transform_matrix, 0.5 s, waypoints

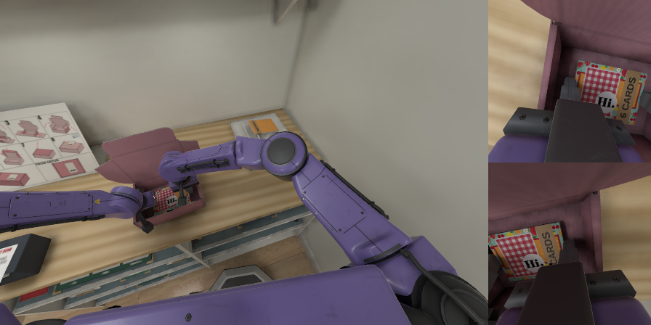R 485 165 841, 17 3 -98, 26 -96 1, 0. L 444 315 843, 42 14 -90, 27 -96 -2, 0. Base. Head -8 52. Camera 125 -10 1449, 61 -8 -79, -14 -99 0
right matrix: 0.950 0.263 0.169 0.485 0.262 -0.965 0.034 0.165 0.172 0.012 -0.985 0.841; gripper: 0.000
left matrix: 0.865 0.274 0.420 0.444 0.239 -0.962 0.136 0.315 0.441 -0.017 -0.897 0.843; gripper: 0.000
base: 0.000 0.000 0.000
head: -0.138 0.909

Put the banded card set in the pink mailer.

right matrix: 0.949 0.266 0.168 0.487 0.262 -0.964 0.046 0.156 0.174 0.000 -0.985 0.907
left matrix: 0.865 0.271 0.422 0.443 0.242 -0.963 0.123 0.316 0.440 -0.004 -0.898 0.909
